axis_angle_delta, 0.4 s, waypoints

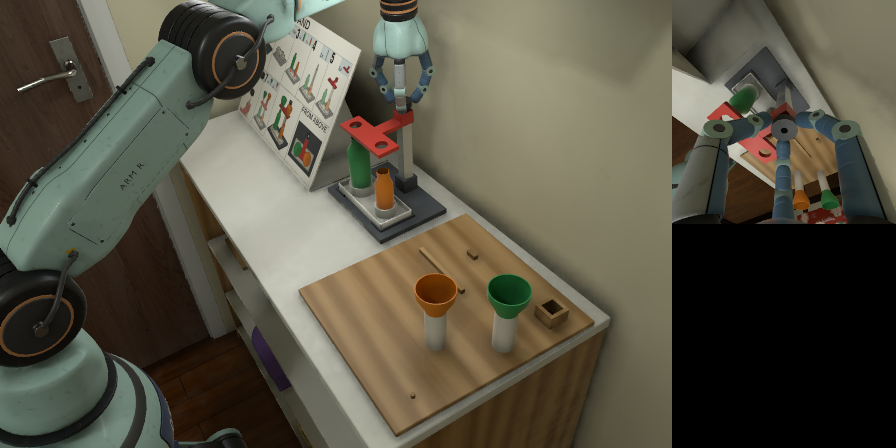R 617 171 211, -1 -1 -100, 40 -92 1, 32, tips 0 -24 146, 21 12 147, -22 12 147. Base. Camera 115 -603 714, 31 70 -65, 87 -48 -11

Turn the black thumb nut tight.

position: 0.0 0.0 0.0; rotation: 0.00 0.00 1.00 10.9; gripper: 3.3; thumb: 0.0 0.0 0.0; index: 0.1 0.1 0.0; middle: 0.0 0.1 -0.1
base: 0.0 0.0 0.0
